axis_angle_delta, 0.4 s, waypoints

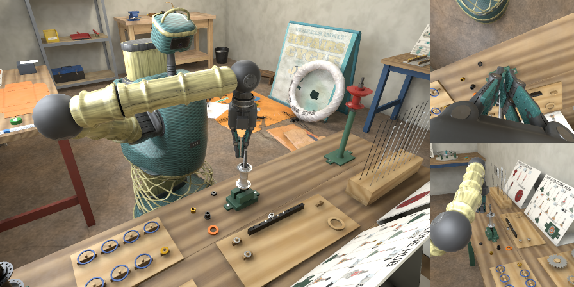R 611 -135 169, 1 0 -100, 73 69 1, 5. Base. Camera 1081 -671 622, -63 57 -52, 67 74 0

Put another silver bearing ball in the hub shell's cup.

position: 2.2 -1.3 -0.6; rotation: 0.02 0.01 1.00 9.6; gripper: 0.2
base: 0.0 0.0 0.0
